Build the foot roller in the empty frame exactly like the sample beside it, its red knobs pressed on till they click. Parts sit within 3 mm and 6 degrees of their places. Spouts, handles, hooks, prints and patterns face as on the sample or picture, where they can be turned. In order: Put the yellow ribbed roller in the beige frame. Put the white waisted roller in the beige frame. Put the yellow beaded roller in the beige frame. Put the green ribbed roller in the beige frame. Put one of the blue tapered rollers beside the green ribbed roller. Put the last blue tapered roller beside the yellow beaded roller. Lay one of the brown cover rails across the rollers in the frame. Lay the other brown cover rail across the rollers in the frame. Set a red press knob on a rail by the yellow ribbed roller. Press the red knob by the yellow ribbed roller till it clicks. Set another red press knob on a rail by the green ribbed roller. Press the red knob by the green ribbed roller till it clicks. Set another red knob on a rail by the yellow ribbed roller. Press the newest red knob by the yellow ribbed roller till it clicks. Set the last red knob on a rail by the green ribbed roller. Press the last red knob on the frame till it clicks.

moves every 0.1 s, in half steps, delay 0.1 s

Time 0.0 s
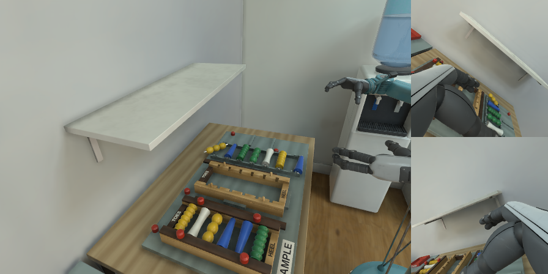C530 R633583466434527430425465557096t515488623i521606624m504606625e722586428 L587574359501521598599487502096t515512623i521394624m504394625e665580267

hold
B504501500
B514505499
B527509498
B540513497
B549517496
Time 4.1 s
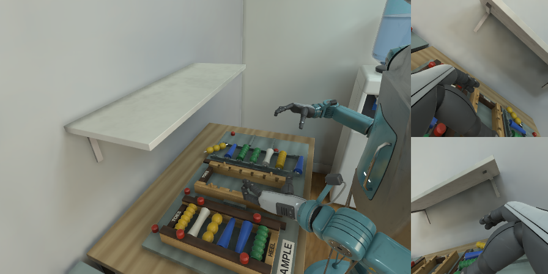C530 R585610472432527432427465559096t515488623i521605624m504606625e673613432 L535602366504521598599487499096t515512623i521394624m504394625e613606275

R496504489509502495500t500511501i500488501m500488500 L479506494487514513500
R494506483513502494500t500512500i500488500m500488500 L472506493481520519500
R490508478516502490500t500512500i500489500m500488500 L462506488476526527500
R489510474519502487500t500512500i500489500m500488500 L456506481469530534500
R488512470521504487500t500512500i500489500m500488500e527490493 L457504474467534539500
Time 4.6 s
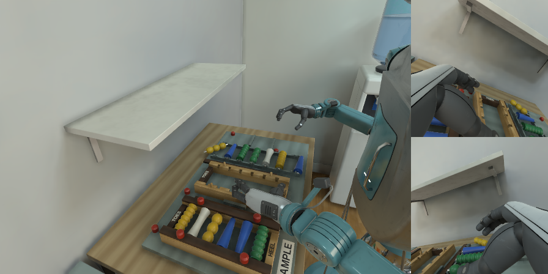C530 R583612468434539436425464556064t515507624i521586626m504586625e675612431 L529604364515539591598503482096t515512623i521394624m504394625e596601264

R487512468521504487500t500511500i500489500m500488500e536484500 L462504469468536543500
R489512468523502486500t500509500i500495500m500495500e529486498 L466506461469536545500e403374445
R490510470523502486500t500502500i500495500m500495500e518492492 L468506456468534547500e425378460
R487510468523504486500t500503500e511496488 L474508454468532549500e456414477
R487512468523504486500t500501500m500498500 L477512453470532548500
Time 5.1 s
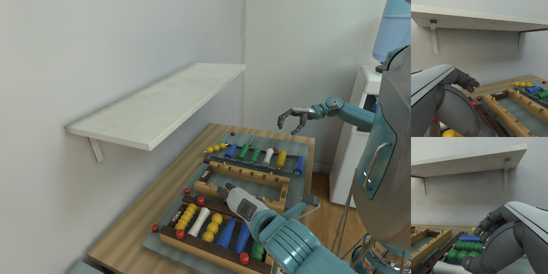C530 R580616460438559448422463550040t515519625i521574626m504574625e682610429 L519607354518570569580530448096t515512623i521394624m504394625e569572248

R487512468521504487500t500507499i500495499m500497499 L480512454474534547500
R487512468521502487500t500501500i500499500m500499500e508496491 L481510458475532544500
R487512468523502486500i500501500e509494497 L486508465479528537500
R487512468523502486500m500501500e503500490 L488506472483522529500
R486512467523504486500e497504484 L491504480488516521500
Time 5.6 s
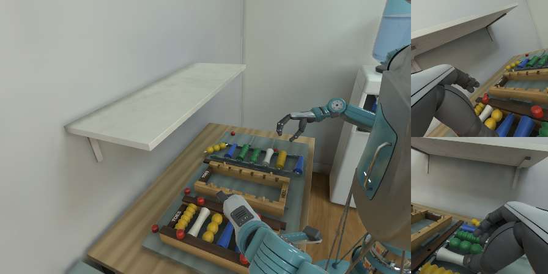C530 R577620453446576464419464545034t515522624i521571625m504571625e683609426 L514610342504588548548541422096t515512623i521394624m504394625e569569247

R486514467523504486500e495504485 L493502486492510513500
R490516470521502487500e494504487
R488520472521502488500e494504489 L499500498499502503500
R490528476518502490500e498502494
R492534482514502491500e501500497
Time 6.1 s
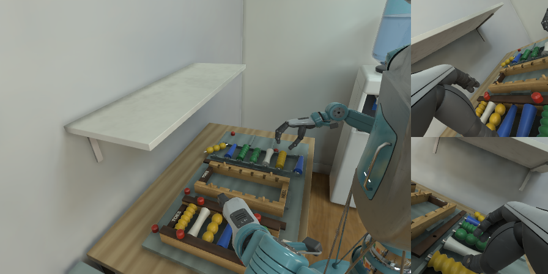C530 R574624446454586480416465541036t515521624i521572625m504572625e682610422 L512610339499590544539541417096t515512623i521394624m504394625e570570247

R495538487509502495500e506496506
R497536492505500496500e509494514
R499532496503500497500e508496510
R500522500
R500512500 L500502500
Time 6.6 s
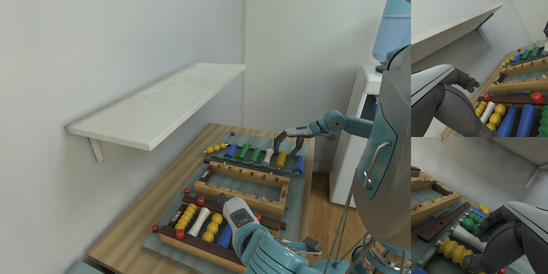C530 R572634443458590487415466539036t515521624i521572625m504572625e683609424 L512610339499590544539541417096t515512623i521394624m504394625e570570247

hold
R500500500
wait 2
R500504500
R498510501
R498516501
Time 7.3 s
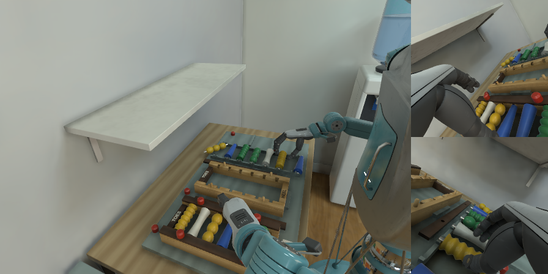C530 R573635443458590487415466539036t515521624i521572625m504572625e683609424 L512610339499590544539541417096t515512623i521394624m504394625e570570247

R496522501
R496526501
R496524501
R498518501
R498512501
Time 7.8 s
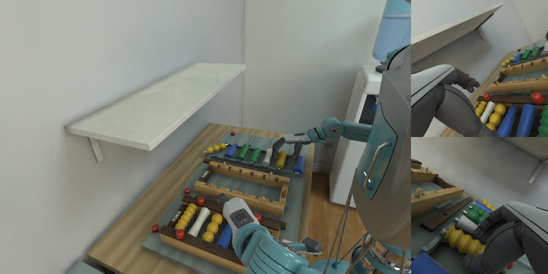C530 R572641443458590487415466539036t515521624i521572625m504572625e683609424 L512610339499590544539541417096t515512623i521394624m504394625e570570247

hold
hold
hold
R500500500t500506500i500495500m500496500
hold
Ri500495500m500496500
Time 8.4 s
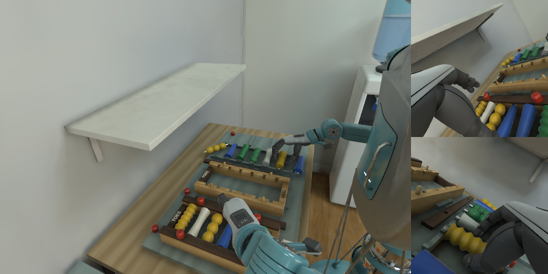C530 R571642443458590487415466539031t515524625i521570626m504570625e683609424 L512610339499590544539541417096t515512623i521394624m504394625e570570247

Rt500501500i500499500m500501500
Rt500506499i500496499m500499500
Rt501512497i500492498m500497499
Rt501516495i500490497m500495498
Rt501515496m500496499
R500496500t501515496i499489497m500495499
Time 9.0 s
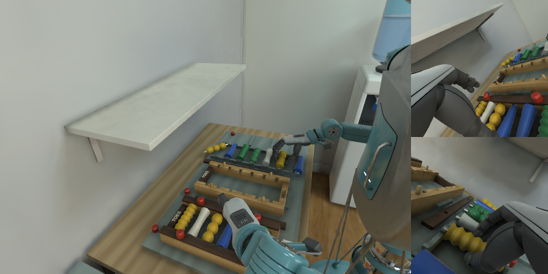C530 R572642443458590487415466539027t515526624i521568625m504569625e683609424 L512610339499590544539541417096t515512623i521394624m504394625e570570247

R500488500501500502500
R500470500
R497448499501500502500
R485436494501500502500
R466438488501500504500e463518510
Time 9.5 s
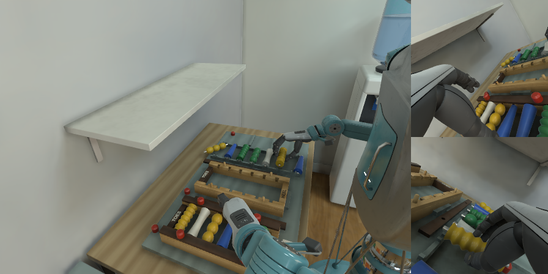C530 R571636443457590487415465539027t515526624i521568625m504568625e683609424 L512610339499590544539541417096t515512623i521394624m504394625e570570247

R440454480501500504500e441526518
R419476475501500504500e422528525
R405490469502500506500e412524532
R400496467502498506500e408518540
R400496467502498506500e404512535
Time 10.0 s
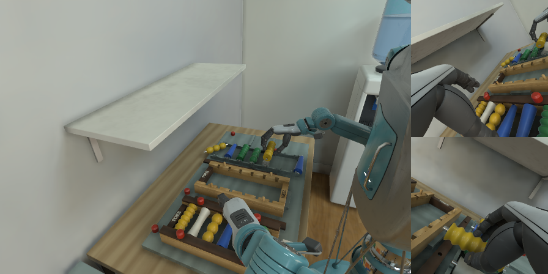C530 R554626438454588489416462539027t515526624i521568625m504568625e666615429 L512610339499590544539541417096t515512623i521394624m504394625e570570247

R400496467502500506500e403506525
R399496465e401498526
R399496465501500504500e400490530
R400498467502500506500e401482532
R400498467502500506500e400474528
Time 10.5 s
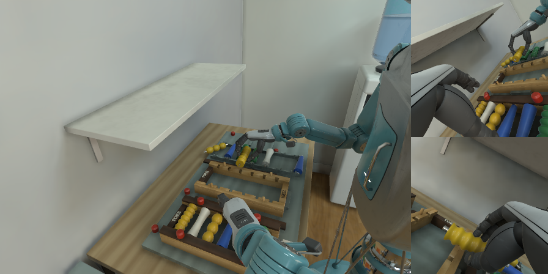C530 R527625429451587490418458538027t515526624i521568625m504568625e640616437 L512610339499590544539541417096t515512623i521394624m504394625e570570247

R402500466502498506500e402466523
R409506470e412466507
R426520477501500504500e436478486
R452538483
R475544489
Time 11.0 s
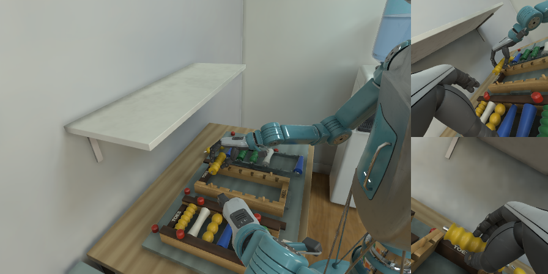C530 R504626422448585492419454537027t515526624i521568625m504568625e616609440 L512610339499590544539541417096t515512623i521394624m504394625e570570247

R490538497
R499526498
R502512499
hold
hold
